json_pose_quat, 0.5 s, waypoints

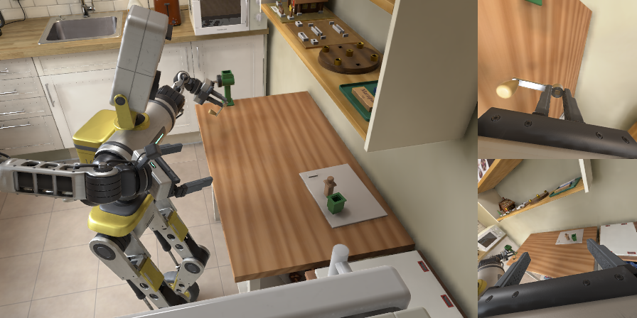R 323 -225 1292, 50 81 -30, 80 -56 -20, 110. L 95 646 933, 80 23 -55, 55 9 83, 22. Base. Camera 631 -864 1854, -23 75 -62, 96 28 -2
{"right": {"position": [0.323, -0.225, 1.292], "rotation": [0.344, -0.740, -0.316, -0.484], "gripper": 0.110}, "left": {"position": [0.095, 0.646, 0.933], "rotation": [0.275, 0.553, 0.686, 0.385], "gripper": 0.022}, "base": [0.000, 0.000, 0.000]}

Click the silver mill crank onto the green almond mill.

{"left": {"position": [-0.071, 0.743, 0.944], "rotation": [0.379, 0.369, 0.622, 0.577], "gripper": 0.012}}
